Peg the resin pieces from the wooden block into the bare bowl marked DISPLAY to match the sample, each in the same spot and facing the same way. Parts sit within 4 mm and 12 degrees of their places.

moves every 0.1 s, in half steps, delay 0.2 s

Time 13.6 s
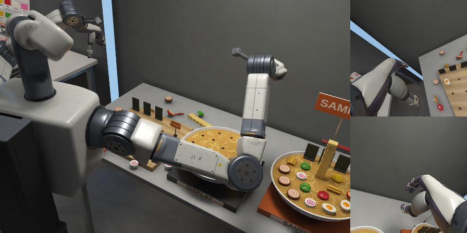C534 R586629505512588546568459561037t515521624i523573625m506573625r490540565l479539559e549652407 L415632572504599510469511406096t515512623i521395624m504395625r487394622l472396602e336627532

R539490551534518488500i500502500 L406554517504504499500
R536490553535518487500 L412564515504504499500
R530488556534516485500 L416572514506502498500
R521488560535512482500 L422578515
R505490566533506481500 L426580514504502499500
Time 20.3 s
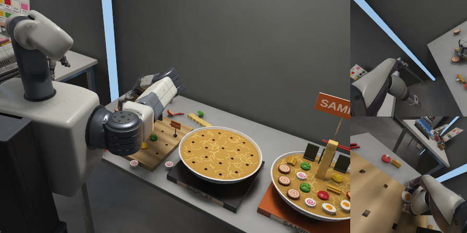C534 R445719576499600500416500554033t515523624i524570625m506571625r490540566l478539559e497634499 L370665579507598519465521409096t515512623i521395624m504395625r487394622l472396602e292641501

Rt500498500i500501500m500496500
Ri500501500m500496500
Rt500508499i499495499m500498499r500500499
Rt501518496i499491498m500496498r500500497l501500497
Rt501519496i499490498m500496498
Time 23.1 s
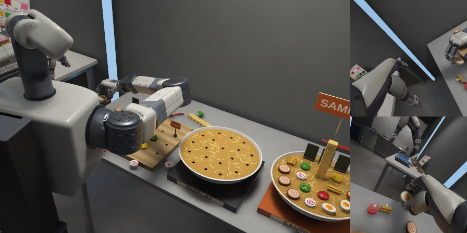C534 R415695576455587518432453556025t516525624i524566626m506565625r490543556l478542551e504641495 L370665579507598519465521409096t515512623i521395624m504395625r487394622l472396602e292641501

R493448513509522534500
R513444516507526531500
R527444517506528529500
R534442519504528527500
R538444521501530527500
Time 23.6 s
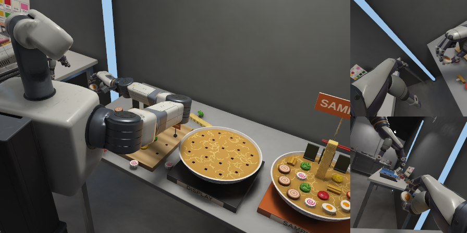C534 R408681579436568534459431560025t516526624i524566625m506565625r490543556l478542551e506656491 L370665580507598519465521409096t515512623i521395624m504395625r487394622l472396602e292641501

R542444520501530527500
R552452517500530526500
R564462512498532523500
R583472507494534521500e537504473
R599484502490532516500e550492467
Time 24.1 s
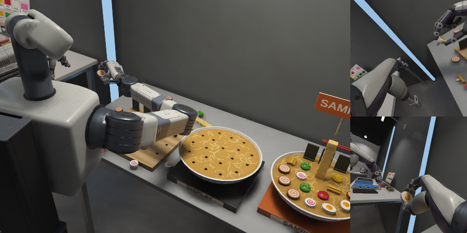C534 R419666585433552553494425565025t516526624i524566625m506565625r490543556l478542551e510663485 L370665580507598519465521409096t515512623i521395624m504395625r487394622l472396602e292641501

R610496496487530513500e555488463
R611500494487530513500e554484461
R613502493486530511500e551482461
R612500492486530511500e547482459
R611506484485528510500e547480456
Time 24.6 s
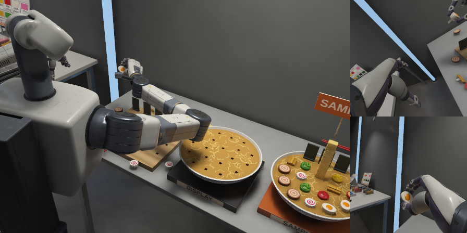C534 R445662585443548567525432569025t516526624i524566625m506565625r490543556l478542551e523662476 L370665579507598519465521409096t515512623i521395624m504395625r487394622l472396602e292641501

R608512474482524507500e548478451
R603520462483522504500e550476444
R597526452483518501500e550472438
R592530445483516501500
R594530444481514502500
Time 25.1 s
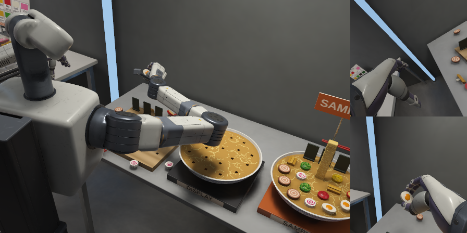C534 R474665580456554572546445569025t516526624i524566625m506565625r490543556l478542551e535656463 L370665580507598519465521409096t515512623i521395624m504395625r487394622l472396602e292641501

R593532443481514502500
R591530444482514500500e536468430
R591530441482514500500e531464431
R589528438482514500500e527464429
R581528429480512498500e523464424
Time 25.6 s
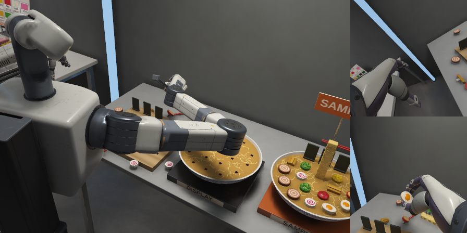C534 R499673565465565568556457570025t516526624i524566625m506565625r490543556l478542551e546650445 L370665579507598519465521409096t515512623i521395624m504395625r487394622l472396602e292641501

R574526419479508496500
R565522411481506495500
R557520405481504495500
R555520403479504494500
R555520403479504494500
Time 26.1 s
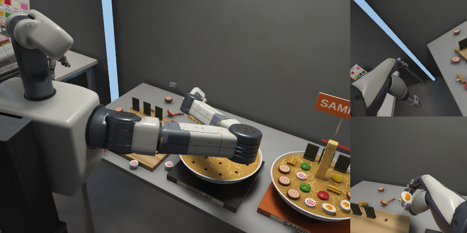C534 R520680545473576559562467571025t516526624i524566625m506565625r490543556l478542551e552641424 L370665580507598519465521409096t515512623i521395624m504395625r487394622l472396602e292641501

R554520405481504492500
R553520403481502492500
R549518401479502494500
R543514398478500492500
R535506394477498491500
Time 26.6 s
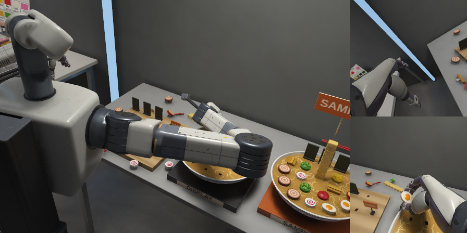C534 R534686519480587546563476574025t516526624i524566625m506565625r490543556l478542551e551631401 L370665580507598519465521409096t515512623i521395624m504395625r487394622l472396602e292641501

R522498391476496489500e463456414
R514494391476496489500
R510494389474494487500
R508494390474494487500
R510494392474494487500
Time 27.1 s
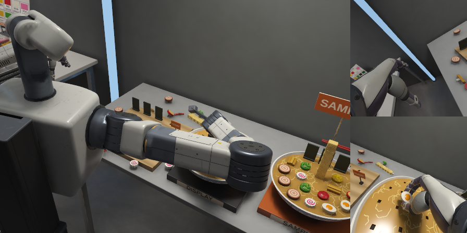C534 R542688493486595529561485578025t516526624i524566625m506565625r490543556l478542551e542620379 L370665579507598519465521409096t515512623i521395624m504395625r487394622l472396602e292641501

R511494393477494488500
R509498397477494488500e437432458
R507510420481494492500e456456471
R504528458489496496500e487492490
R503532485
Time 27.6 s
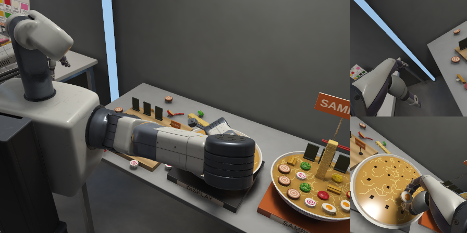C534 R545686461498600505555497583025t516526624i524566625m506565625r490543556l478542551e526602364 L370665579507598519465521409096t515512623i521395624m504395625r487394622l472396602e292641501

R502520499
hold
hold
hold
R500500500
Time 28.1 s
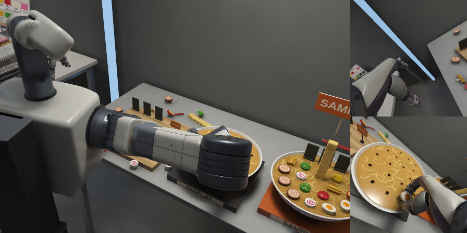C534 R546691455500600500554500584025t516526624i524566625m506565625r490543556l478542551e525601363 L370665580507598519465521409096t515512623i521395624m504395625r487394622l472396602e292641501

R502504499498500501500
R502506499497500500500
R502506499497500500500
R502504499
R502504499498500501500
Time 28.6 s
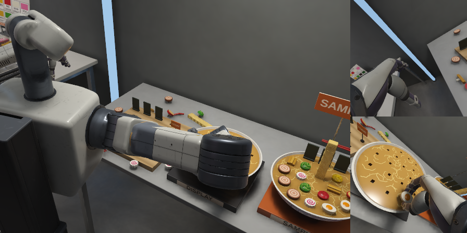C534 R546692455500600499554501584025t516526624i524566625m506565625r490543556l478542551e525601363 L370665579507598519465521409096t515512623i521395624m504395625r487394622l472396602e292641501

R500506500
R500506500
R500506500
R500506500
R500506500
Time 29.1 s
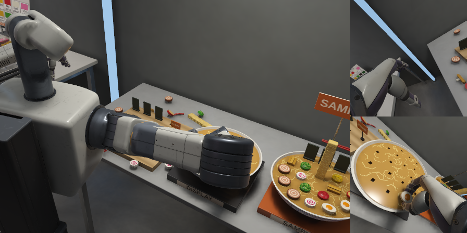C534 R546693455499600498554502584025t516526624i524566625m506565625r490543556l478542551e526602364 L370665580507598519465521409096t515512623i521395624m504395625r487394622l472396602e292641501

R500508500
R500510500
R500510500
R500508500
R500508500
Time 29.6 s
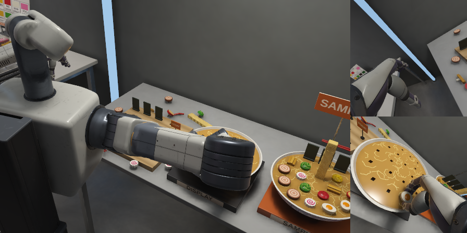C534 R546695455499600498554502584025t516526624i524566625m506565625r490543556l478542551e527603364 L370665579507598519465521409096t515512623i521395624m504395625r487394622l472396602e292641501

R500508500
R500506500
Rt501523492m501493497
hold
hold
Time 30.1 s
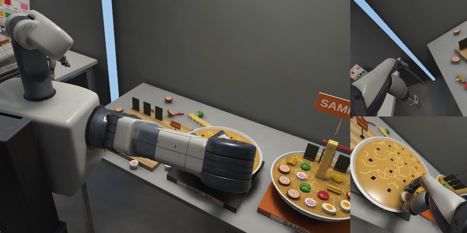C534 R546697455499600499554502584025t516525624i524565625m506565625r490543556l478542551e528605364 L370665579507598519465521409096t515512623i521395624m504395625r487394622l472396602e292641501

R500500500500500500500
hold
hold
Rt503523493
Rt502514496i498493498m499495498
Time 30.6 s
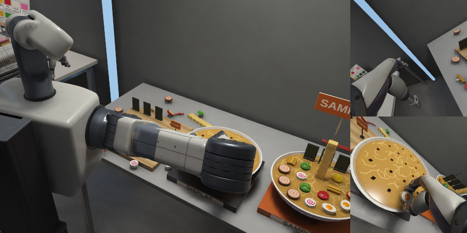C534 R546697455499600499554501584025t514526624i524565625m507566625r490543556l478542551e528605364 L370665579507598519465521409096t515512623i521395624m504395625r487394622l472396602e292641501

Rt500502500i500499500m500499500
Rt500498500i500502500m500502500
Rt500496500i501504500m501504500
Rt500495500i500507500m500507500r500499501l500499501
Rt501495500i500507500r500500503l500500503
Ri499506500r500499504l500499504
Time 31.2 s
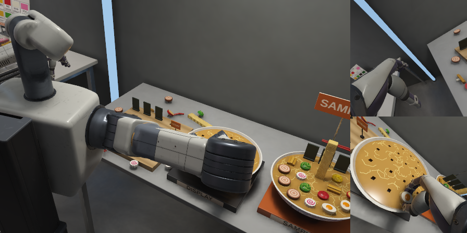C534 R546697455499600499554501584031t514523624i525568625m507569625r490543556l478542551e528605364 L370665579507598519465521409096t515512623i521395624m504395625r487394622l472396602e292641501

Rt501495500i499502500r500497504l501498506
Rt500495501r500498506
Ri500499500m499500500l500499502
R500496500t500494501r500500504l500500502
R499482498
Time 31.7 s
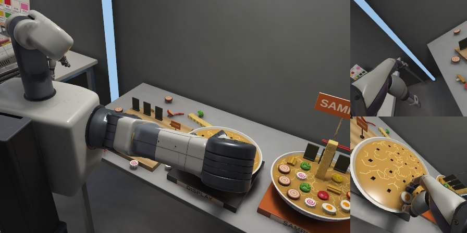C534 R546697455499600499554501584038t515521624i524574625m507573625r490540563l478540557e528605364 L370665580507598519465521409096t515512623i521395624m504395625r487394622l472396602e292641501

R495466504498498501500r500500502
R487450516496496501500
R475442536494494502500t500503500l501499501
R460440556491490505500t500504500
R447448571489488506500
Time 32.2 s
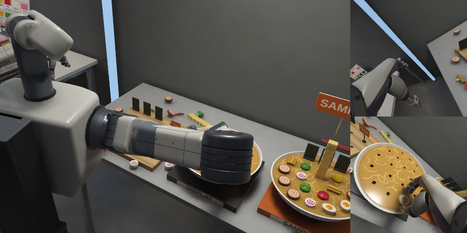C534 R545689457499600496552504585043t515516625i524574625m506573625r490540566l478540559e526600365 L370665579507598519465521409096t515512623i521395624m504395625r487394622l472396602e292641501

R439464578491486505500
R433478583493486504500
R428492582494486502500
R425502579496488501500
R423510576499490498500
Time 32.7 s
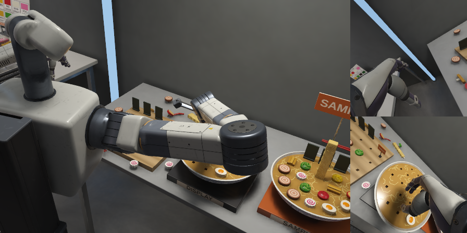C534 R529678476496599488542512590039t515519625i524574625m506573625r490540566l479539560e538605378 L370665579507598519465521409096t515512623i521395624m504395625r487394622l472396602e292641501

R420514573500492497500
R419518568503492497500e522638629
R418522567503492497500e504620631
R414528562505494496500
R411532559506494498500
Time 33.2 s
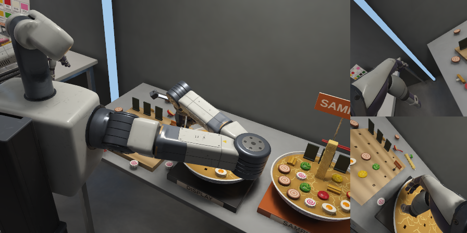C534 R509682495498599488535512593039t515519625i524574625m506573625r490540566l479539560e552637408 L370665580507598519465521409096t515512623i521395624m504395625r487394622l472396602e292641501

R412538554509496498500
R413544548509496498500
R415554541510498500500
R421560536508498501500
R426566532508498501500
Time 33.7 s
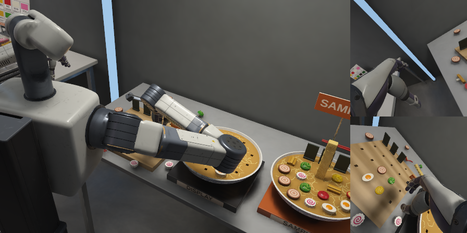C534 R486691509501600494531506595039t515519625i524574625m506573625r490540566l479539560e544661438 L370665580507598519465520409096t515512623i521395624m504395625r487394622l472396602e292641501

R439564526508500501500
R461558516506500501500e475532510
R484544505e490516498
R496522501
hold
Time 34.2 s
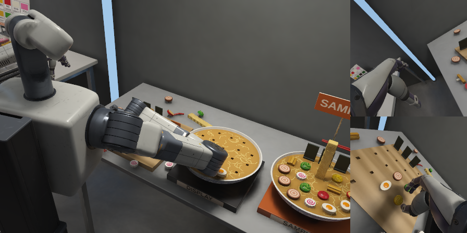C534 R472706516500600499530500595039t515519625i524574625m506573625r490540566l479539560e533675448 L370665580507598519465521409096t515512623i521395624m504395625r487394622l472396602e292641501

R500500500
hold
R500502500t500498500i500503500m500503500
R500514500
R500530500501500502500
R500536500
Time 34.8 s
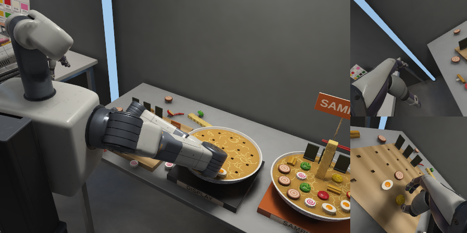C534 R471709516500600500530500595041t515519625i524575625m506575625r490540566l479539560e533676447 L370665579507598519465521409096t515512623i521395624m504395625r487394622l472396602e292641501

R500534500
R500532500
R500528500
R500518500
hold
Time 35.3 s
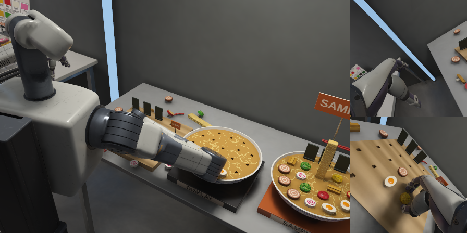C534 R471718516500600500530500595044t515518625i524577625m506576625r490540566l479539560e532679444 L370665579507598519465521409096t515512623i521395624m504395625r487394622l472396602e292641501

hold
hold
Rt500506500i500495500m500495500
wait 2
Rt500506500i500496500m500495500
Ri500496500
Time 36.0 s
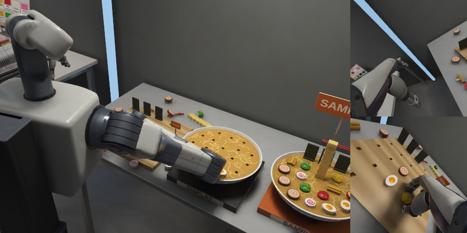C534 R471719516499600500530500595041t515518625i524574625m506574625r490540566l479539560e532680444 L370665579507598519465521409096t515512623i521395624m504395625r487394622l472396602e292641501

Rt501506499i500496500m500496500
Rt501507499i500496500m500501500
Rt501508499i499500500m500501500
Rt500503500i500499500m500499500
Rt501512498i499495499m500494499r500500498l500501498
